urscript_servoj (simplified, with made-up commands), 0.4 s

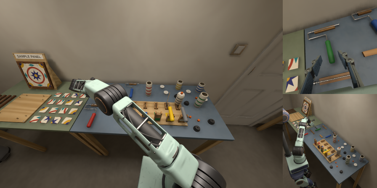R joints -60 67 8 47 -46 53 78, 492 632 84, 57 9 -82, 15 -99 0, 62. Torso joints 398. Base. Camera -1 152 676, 68 14 -72, 21 -98 0
servoj([-1.0553, 1.1720, 0.1366, 0.8145, -0.7973, 0.9213, 1.3545])
rq_move(140)
set_torso([0.398])
set_base([0.000, 0.000, 0.0000])

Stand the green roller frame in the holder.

servoj([-1.0608, 1.1963, 0.1248, 0.8192, -0.8033, 0.8962, 1.3761])
rq_move(162)
